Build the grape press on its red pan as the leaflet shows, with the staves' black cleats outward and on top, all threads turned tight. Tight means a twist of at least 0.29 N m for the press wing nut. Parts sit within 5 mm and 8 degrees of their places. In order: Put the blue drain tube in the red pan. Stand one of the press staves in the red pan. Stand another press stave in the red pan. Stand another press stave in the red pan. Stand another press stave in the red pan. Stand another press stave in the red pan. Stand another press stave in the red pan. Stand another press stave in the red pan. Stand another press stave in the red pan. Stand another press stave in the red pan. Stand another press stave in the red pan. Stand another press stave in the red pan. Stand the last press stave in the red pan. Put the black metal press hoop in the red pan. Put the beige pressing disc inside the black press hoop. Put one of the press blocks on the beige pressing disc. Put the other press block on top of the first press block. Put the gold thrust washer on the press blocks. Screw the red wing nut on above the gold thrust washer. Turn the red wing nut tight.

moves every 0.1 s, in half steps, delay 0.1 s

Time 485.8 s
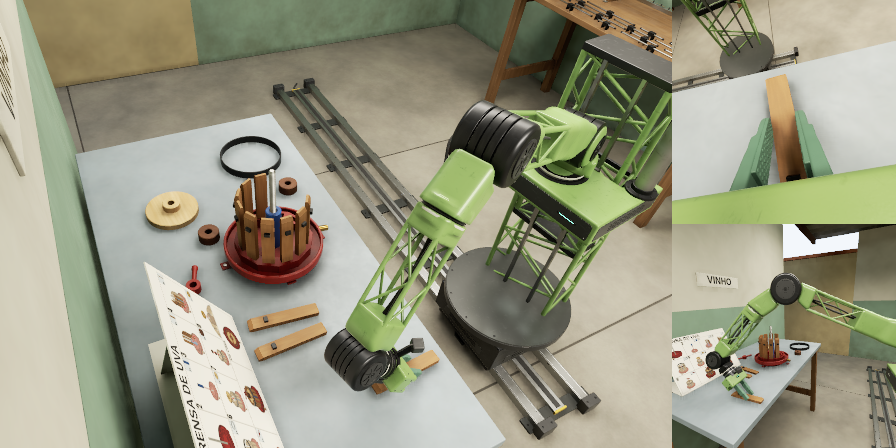C545 R563753396560571536551501414029e581630436

R466448552485502523500
R453454577481502533500
R446470589480500537500
R445476595479500538500
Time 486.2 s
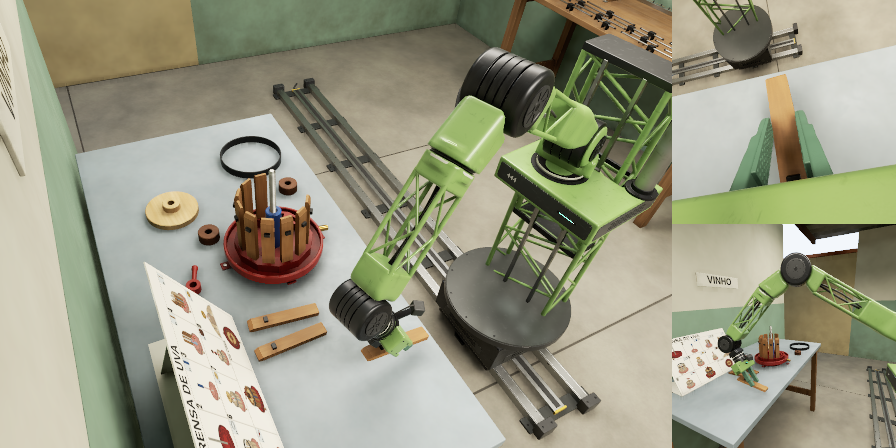C545 R555744409546585526550500413029e583611448

R444474597479502541500
R444474597480502539500
R442474596479502538500
R442474596479502538500
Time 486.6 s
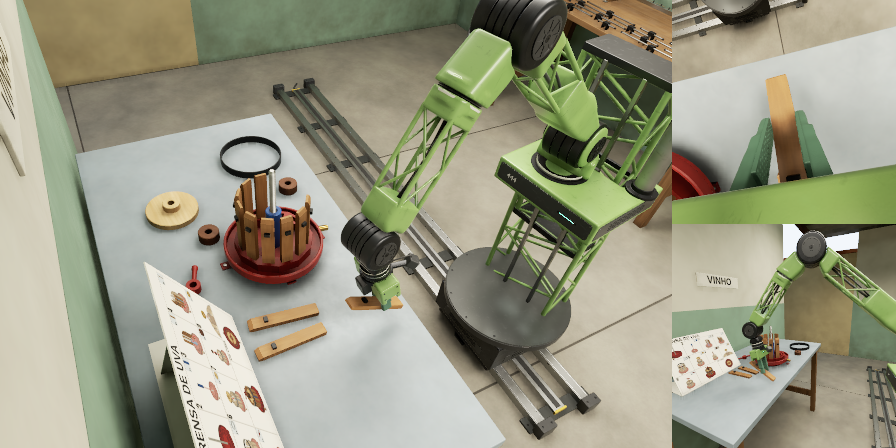C545 R543738430519597511549500413029e586589467

R442472596480502539500
R441472598482502540500
R440470599482502540500
R444470597480500539500
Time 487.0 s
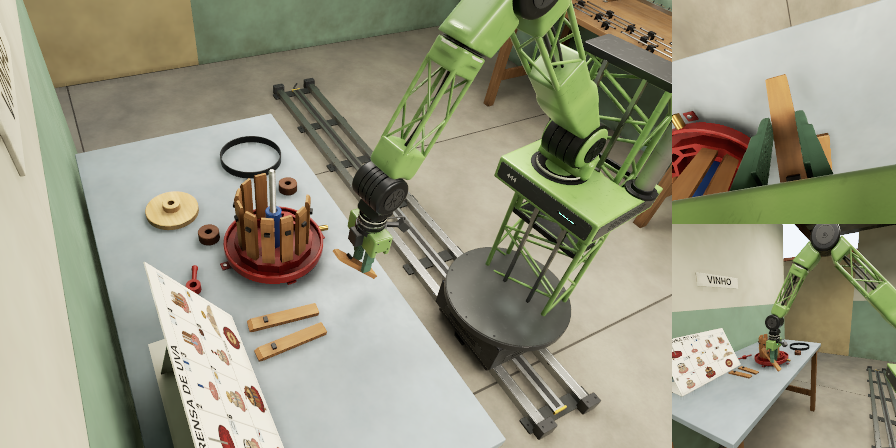C545 R530732451490599496547501412029e589574487

R445470595479500538500
R445470595479502538500
R440468595479502538500
R430470592480502539500
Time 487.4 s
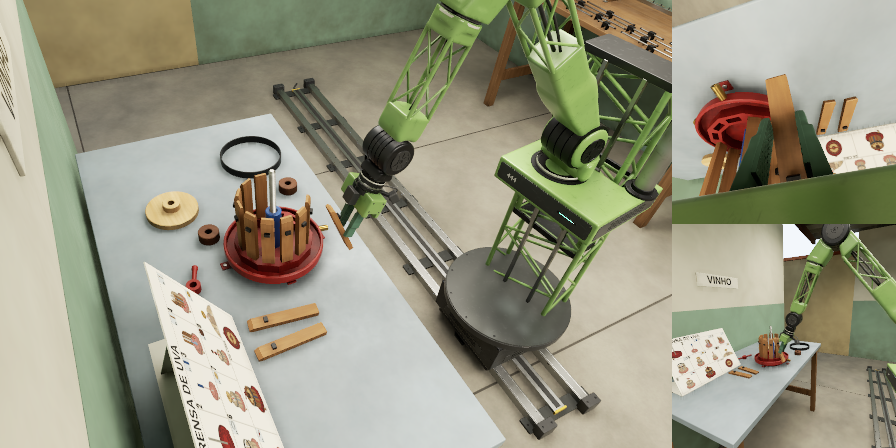C545 R518726472462591480546500411029e589566505

R423472585480502539500
R423486564483502534500
R425502543487502527500
R446514518493500517500
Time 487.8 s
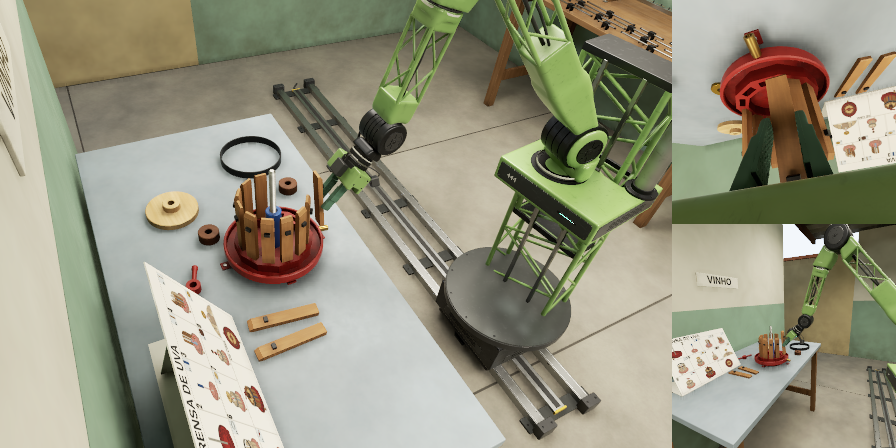C545 R502722488440574470545500411029e583566520

R469516501
R488510498499500502500
hold
R500500500
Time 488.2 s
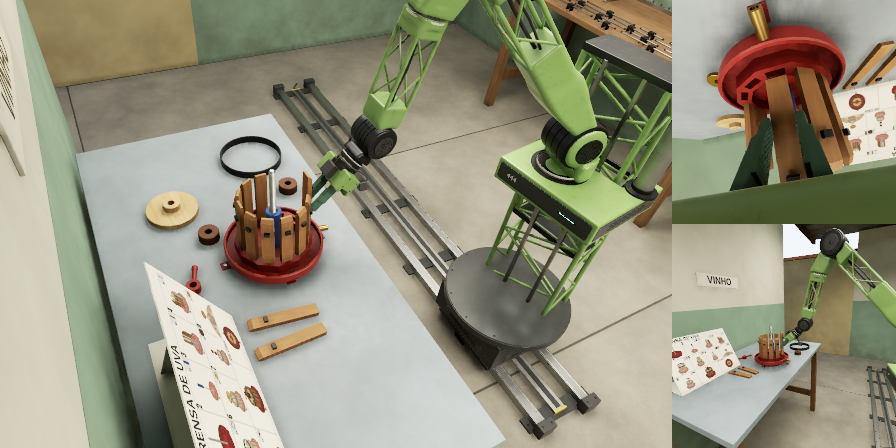C545 R496724489437570468546500411029e576571521

hold
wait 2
R498502499
R495506497
R495508497
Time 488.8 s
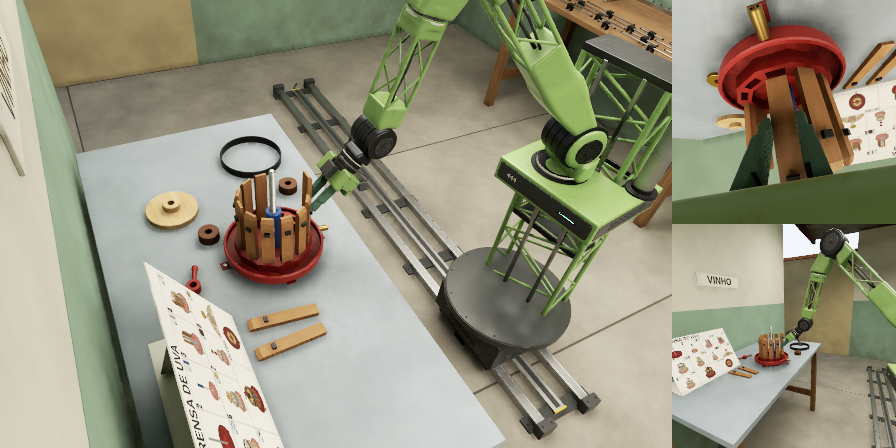C545 R496724489437570468546500411029e575572521

R495508497
R495510497
R497512498
R500512500
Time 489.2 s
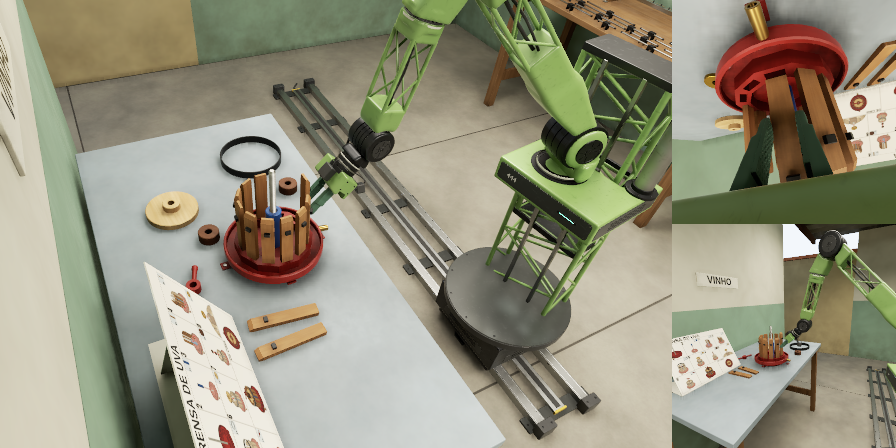C545 R495726488437570468546500411029e574573521

R502510501
R500512500
R500512500
R500510500
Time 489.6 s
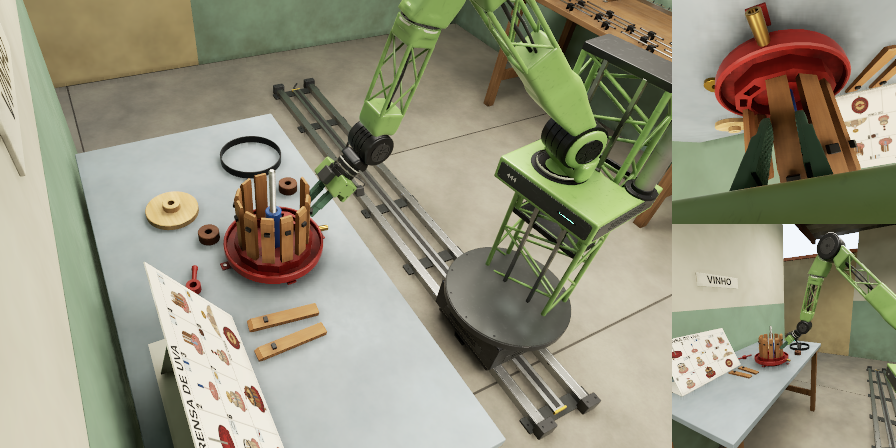C545 R495729488437570468546500411029e572575520

R500510500
R500510500
R500512500
R500512500
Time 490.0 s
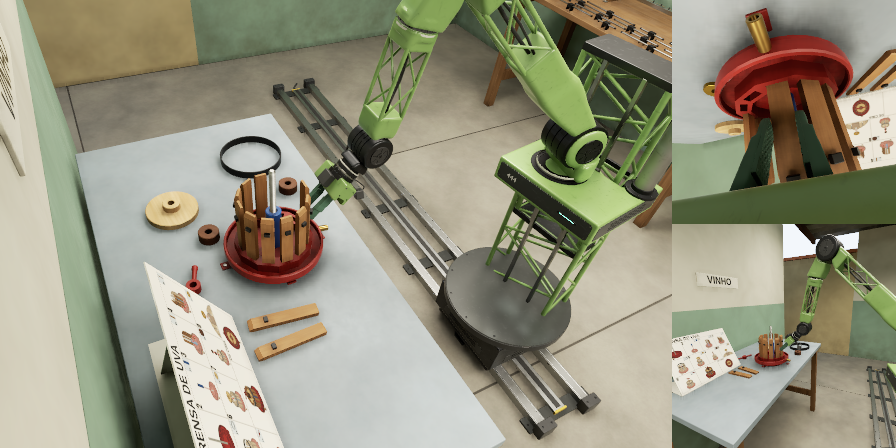C545 R495731488437570468546500411029e570577519

R500512500
R500512500
R500508500
hold
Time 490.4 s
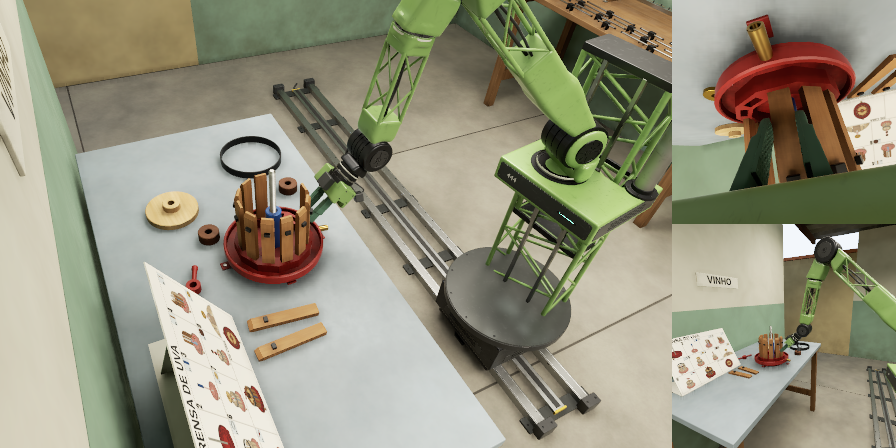C545 R495734489437570468546500411029e568579519

R500504500501500498500
hold
hold
R500500500500500500500
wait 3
R500500500500500500510
R500502500500500500506
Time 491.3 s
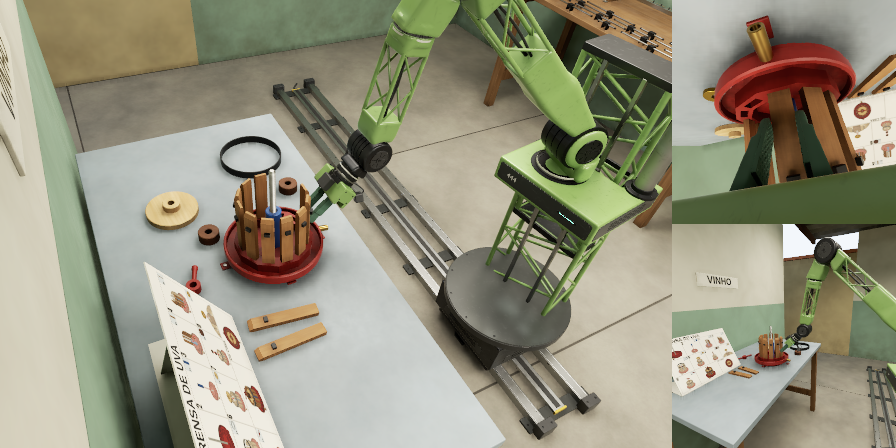C545 R495734489437570468546500411029e568579519

R500502500501500498500
hold
hold
hold
